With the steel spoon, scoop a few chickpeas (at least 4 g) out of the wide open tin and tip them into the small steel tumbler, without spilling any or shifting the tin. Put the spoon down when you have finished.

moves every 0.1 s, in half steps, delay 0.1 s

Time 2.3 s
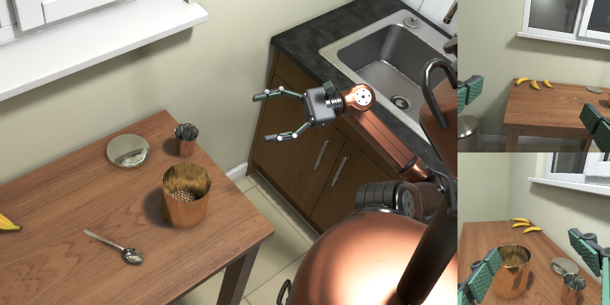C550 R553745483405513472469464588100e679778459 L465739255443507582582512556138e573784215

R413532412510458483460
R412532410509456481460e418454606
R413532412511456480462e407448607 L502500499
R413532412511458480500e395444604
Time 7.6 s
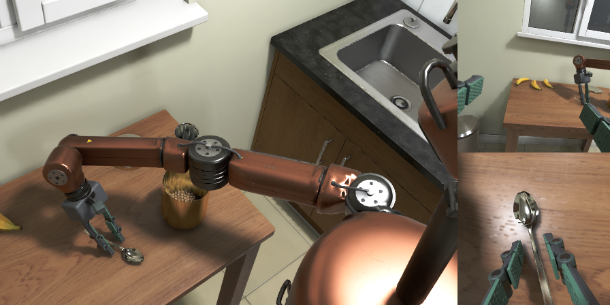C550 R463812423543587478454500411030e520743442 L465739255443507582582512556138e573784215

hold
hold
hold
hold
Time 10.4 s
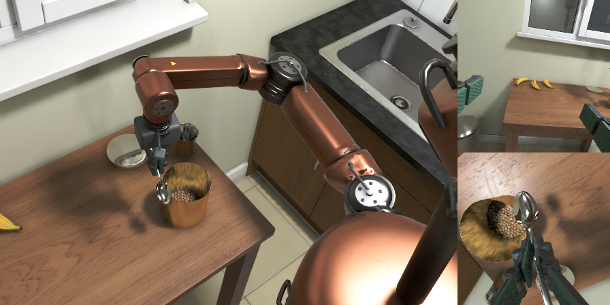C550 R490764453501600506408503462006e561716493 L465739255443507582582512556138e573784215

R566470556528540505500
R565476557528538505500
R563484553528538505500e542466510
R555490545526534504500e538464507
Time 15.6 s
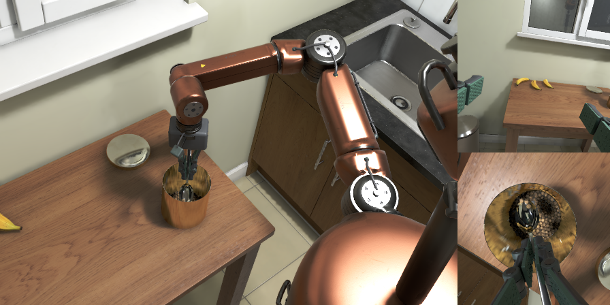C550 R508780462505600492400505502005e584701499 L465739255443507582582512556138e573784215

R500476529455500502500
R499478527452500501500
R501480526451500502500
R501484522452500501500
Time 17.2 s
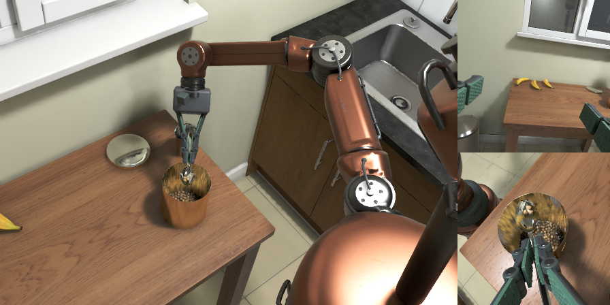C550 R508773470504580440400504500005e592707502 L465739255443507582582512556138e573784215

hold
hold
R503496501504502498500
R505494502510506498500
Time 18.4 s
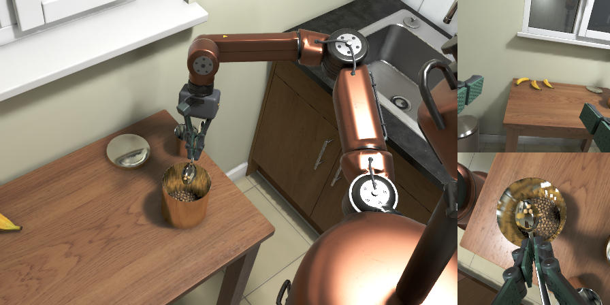C550 R512768470500596473403507522005e597701501 L465739255443507582582512556138e573784215

R508482488544524491500
R507484486544524491500
R506488484544524491500
R503496483543524489500e435482483
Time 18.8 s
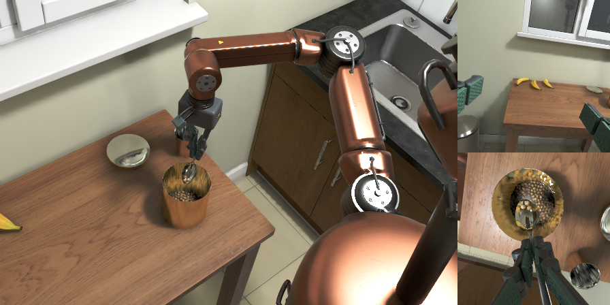C550 R513766468503600498407504537005e594698500 L465739255443507582582512556138e573784215

R502508479542524486500e420482477
R501524478540526482500e404490471
R498538477539526478500
R497550477538526477500
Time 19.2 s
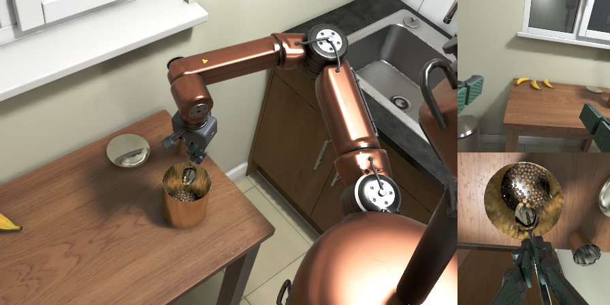C550 R513769465514596523414501552005e577696495 L465740255443507582582512556138e573784215

R495556478536524477500
R495562478534520478500
R496570482529514481500
R497574488523510483500
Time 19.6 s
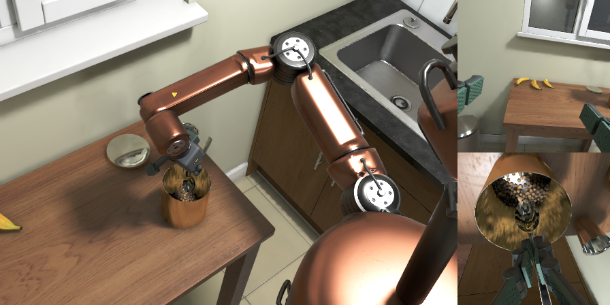C550 R512777462529588537421500561005e563698490 L465739255443507582582512556138e573784215

R499572494516506486500
R498566496511502491500
R498554496506500495500
R498544495
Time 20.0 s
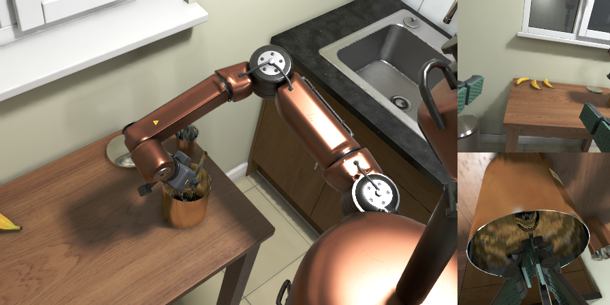C550 R512789460537582544423500564005e551705484 L465739255443507582582512556138e573784215

R495530494497500503500
R493520490491500509500
R491512489486500513500
R490508487484500514500
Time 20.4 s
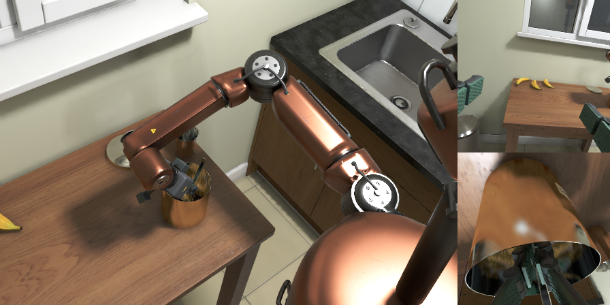C550 R511794459535583543423500564005e549708483 L465739255443507582582512556138e573784215

R490506487482500514500
R489504485482500514500
R487506486482500514500
R488506488483500516500
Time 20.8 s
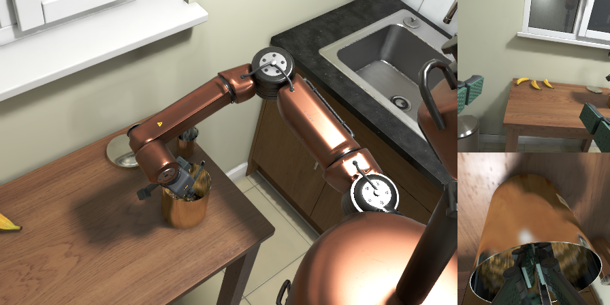C550 R509795457527590533423500564005e554708487 L465739255443507582582512556138e573784215

R488506488484500514500e527492516
R490504487486500513500
R491502489487500510500
R491500491489500509500
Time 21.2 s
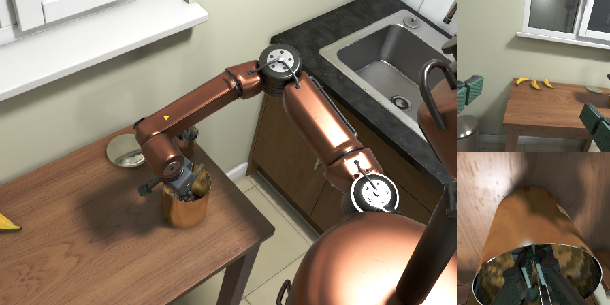C550 R507796455521594526423499564005e557707489 L465739255443507582582512556138e573784215

R495496494491500509500
R499490498491500509500
R503482501491500509500
R505474506489500509500
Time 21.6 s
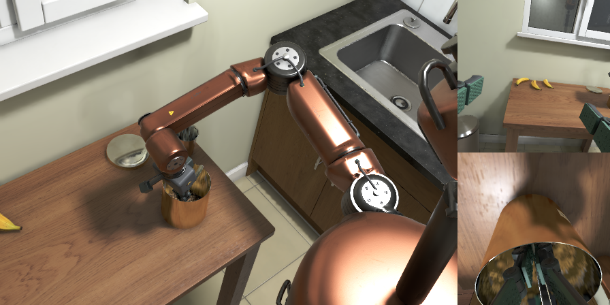C550 R506796454516596521423499564005e560707491 L465739255443507582582512556138e573784215

R508470508485500511500
R509466511484500514500
R512464512481500517500
R513462514478500519500
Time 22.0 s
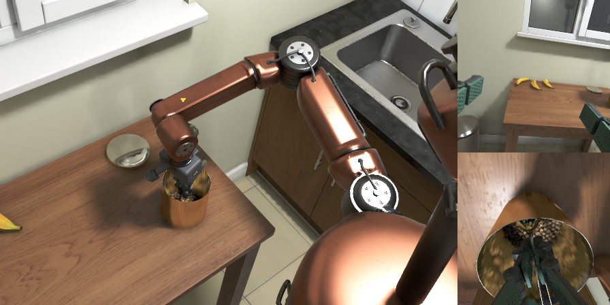C550 R508790455508599512423499564005e572704496 L465739255443507582582512556138e573784215

R515464515472500521500
R516464517469500525500
R517466519468500527500
R517466519467500528500
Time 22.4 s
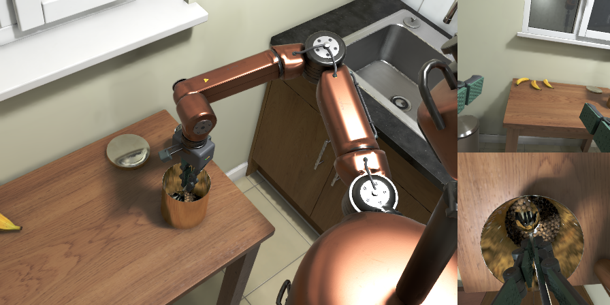C550 R510784458495600496423499564005e589702500 L465739255443507582582512556138e573784215

R518470521465500529500
R518474521464500531500
R517476523462502532500
R519476522462502532500
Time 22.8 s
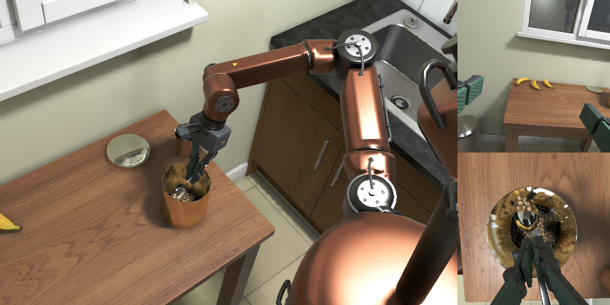C550 R513780461481596478423499564005e604701502 L465739255443507582582512556138e573784215

R518478521462502532500
R515478519463500534500
R513476518463500534500
R510476517464502533500
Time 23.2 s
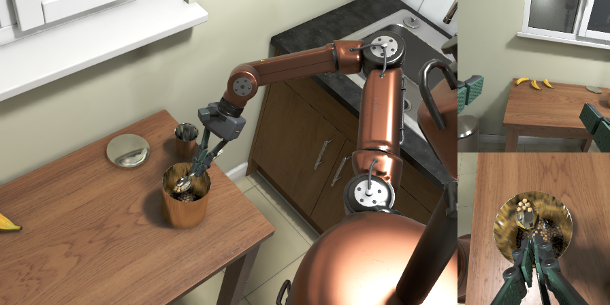C550 R515777464465584458423500564005e621698500 L465739255443507582582512556138e573784215

R508482514472502526500
R505486511480502520500
hold
R501496502494500507500
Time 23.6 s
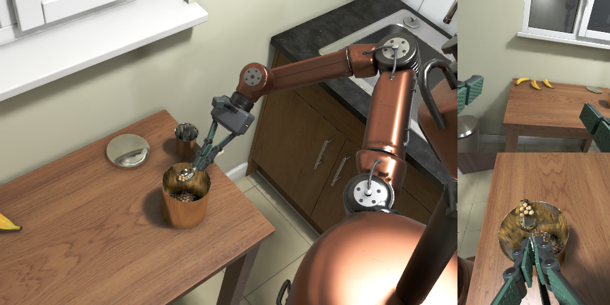C550 R517774466453570447424499565005e629697498 L465739255443507582582512556138e573784215

R502498499
hold
hold
hold
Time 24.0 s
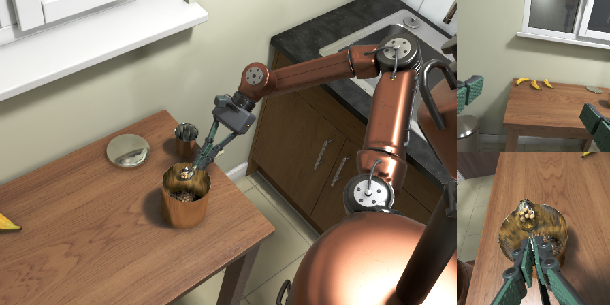C550 R517773466452569445424499565005e631696497 L465739255443507582582512556138e573784215

hold
hold
hold
hold
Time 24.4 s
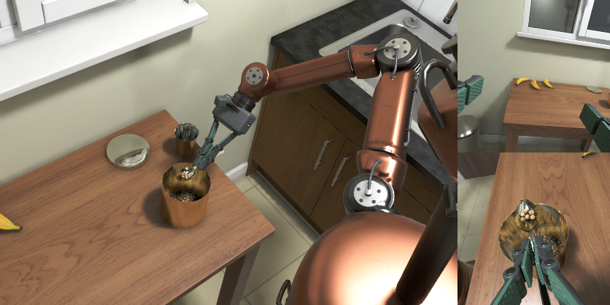C550 R517773466452569445424499565005e631696497 L465739255443507582582512556138e573784215

R501500506
R500500515
R501500532
R501500548
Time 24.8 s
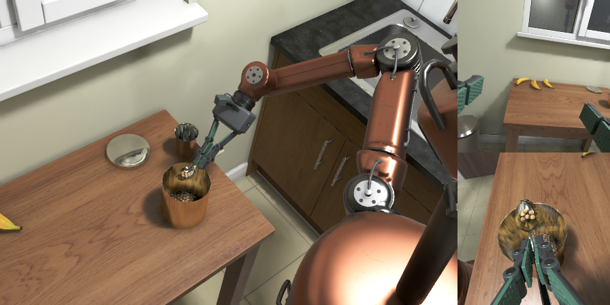C550 R517773468452569445424499565005e630697497 L465739255443507582582512556138e573784215

R501500567
R502500582
R503500600
R503502610
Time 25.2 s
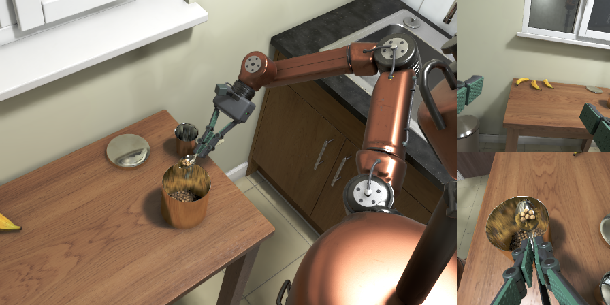C550 R517773478452568445424499565005e630697498 L465739255443507582582512556138e573784215

R504506617
R504512617
R503518615
R504522612502502499500
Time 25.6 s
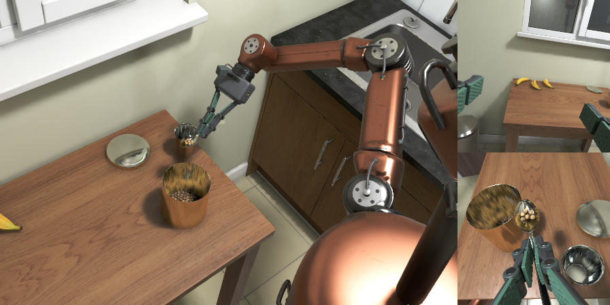C550 R517775498452568445424499565005e625699499 L465739255443507582582512556138e573784215

R503526606
R502528598
R502528582
R501524567503500501500
